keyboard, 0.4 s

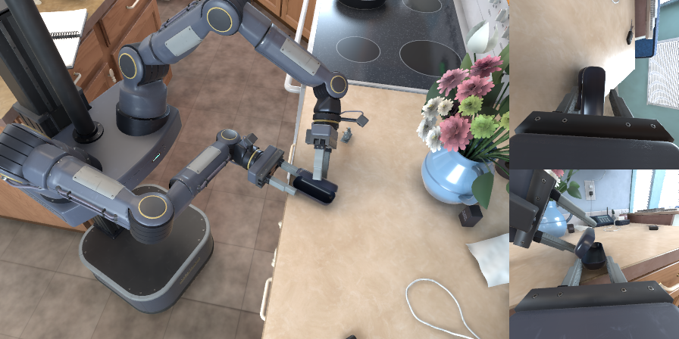R 114 780 547, 83 4 -55, -55 0 -83, 45. L 167 737 540, -11 60 -79, -37 -77 -52, 58. Camera 791, 0 80 60, 100 0 0

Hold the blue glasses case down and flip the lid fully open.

R> x15 L> a6 f8 s8 i13 l7
